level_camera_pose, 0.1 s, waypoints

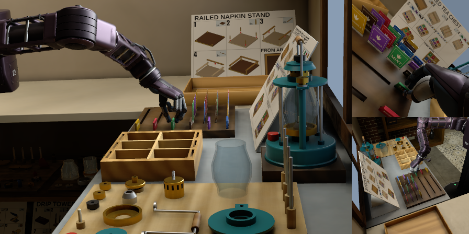R -31 392 1569, 0 100 0, 100 0 -9, 10, tips 13 29 105, 20 52 105, 6 50 106, -8 33 56, -18 33 50. Base. Camera 1263, -1 24 97, 100 6 0
R492598642500600500600500491010t500500500i500500500m500500500r500500500l500500500 B500500500

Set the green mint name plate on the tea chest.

R492600642500600500600500491000t500505500i500495500m500494500
